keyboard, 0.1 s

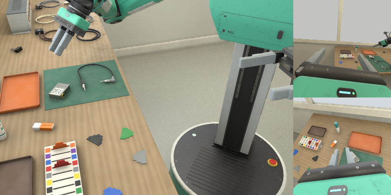R -276 419 783, -51 72 -46, -67 0 74, 24. L 211 297 449, -98 7 -17, -16 7 98, 110. Camera 1418, 0 61 79, 100 0 0

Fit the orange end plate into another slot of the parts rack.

R> d1 f4 s15 e3
